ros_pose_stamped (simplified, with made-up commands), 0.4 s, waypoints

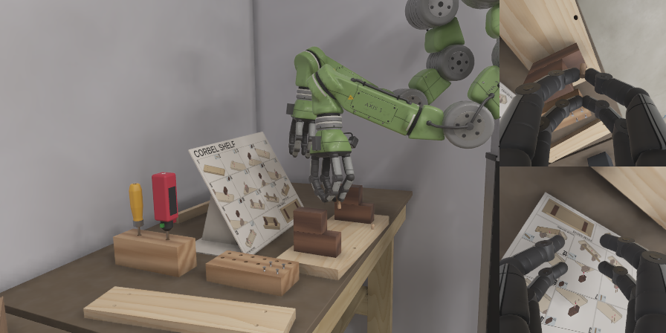R 458 -132 220, 14 2 -99, -17 99 0, 39, tips 18 -28 147, 18 27 147, -18 27 147, -18 -27 147. L 392 178 163, -2 20 -98, -65 74 16, 3, tips 18 9 147, 18 -10 147, -18 -6 146, -18 6 146. Base. Camera 481 1224 420, 9 -98 -17, -100 -9 -4
right_pose: {position: {x: 0.4580, y: -0.1321, z: 0.2204}, orientation: {x: -0.085, y: 0.994, z: 0.004, w: 0.071}}
right_gripper: {position: 0.0389}
right_thumb: {thumb_x: 0.0184, thumb_y: -0.0275, thumb_z: 0.1467}
right_index: {index_x: 0.0184, index_y: 0.0274, index_z: 0.1465}
right_middle: {middle_x: -0.0184, middle_y: 0.0269, middle_z: 0.1466}
right_ring: {ring_x: -0.0184, ring_y: -0.0274, ring_z: 0.1468}
left_pose: {position: {x: 0.3921, y: 0.1776, z: 0.1630}, orientation: {x: -0.344, y: 0.934, z: 0.096, w: 0.022}}
left_gripper: {position: 0.0026}
left_thumb: {thumb_x: 0.0182, thumb_y: 0.0085, thumb_z: 0.1468}
left_index: {index_x: 0.0184, index_y: -0.0101, index_z: 0.1469}
left_middle: {middle_x: -0.0184, middle_y: -0.0057, middle_z: 0.1458}
left_ring: {ring_x: -0.0184, ring_y: 0.0055, ring_z: 0.1458}
base: {forward: 0.0000, left: 0.0000, turn_left: 0.000}

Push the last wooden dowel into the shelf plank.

right_pose: {position: {x: 0.4580, y: -0.1322, z: 0.2205}, orientation: {x: -0.085, y: 0.994, z: 0.004, w: 0.071}}
right_gripper: {position: 0.0394}
right_thumb: {thumb_x: 0.0184, thumb_y: -0.0271, thumb_z: 0.1463}
right_index: {index_x: 0.0184, index_y: 0.0275, index_z: 0.1470}
right_middle: {middle_x: -0.0184, middle_y: 0.0272, middle_z: 0.1469}
right_ring: {ring_x: -0.0184, ring_y: -0.0277, ring_z: 0.1470}
left_pose: {position: {x: 0.3523, y: 0.1499, z: 0.1110}, orientation: {x: -0.298, y: 0.953, z: 0.026, w: 0.046}}
left_gripper: {position: 0.0000}
left_thumb: {thumb_x: 0.0183, thumb_y: -0.0013, thumb_z: 0.1422}
left_index: {index_x: 0.0184, index_y: 0.0049, index_z: 0.1407}
left_middle: {middle_x: -0.0184, middle_y: 0.0052, middle_z: 0.1404}
left_ring: {ring_x: -0.0184, ring_y: -0.0054, ring_z: 0.1405}
base: {forward: 0.0000, left: -0.0001, turn_left: 0.000}
